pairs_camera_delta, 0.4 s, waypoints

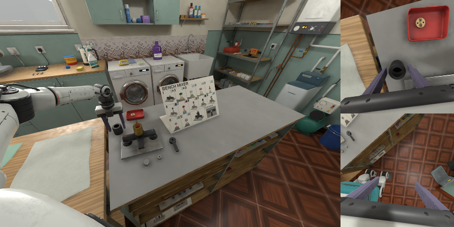R 391 102 69, 0 79 62, 92 23 -30, 128. L -336 90 719, 0 79 61, 95 -20 26, 74. Base. Head 22 38. Camera 554, 0 -79 -61

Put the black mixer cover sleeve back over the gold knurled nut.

R: position x=+0 y=+0 z=+0 | L: position x=+0 y=+6 z=+6 rotation rx=+0.1 ry=+0.0 rz=+0.0 grip=-27 | base forward=+0 left=+0 turn_left=+0.0 | head pan=-0.1 tilt=+0.0
